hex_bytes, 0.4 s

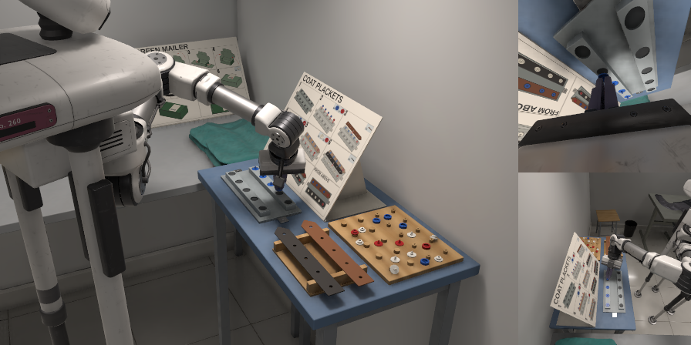R 47 687 1268, -5 88 48, -100 0 -10, 3. Camera 741, 0 46 89, 100 1 0

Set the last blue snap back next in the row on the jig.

8057F681D800800800FFF
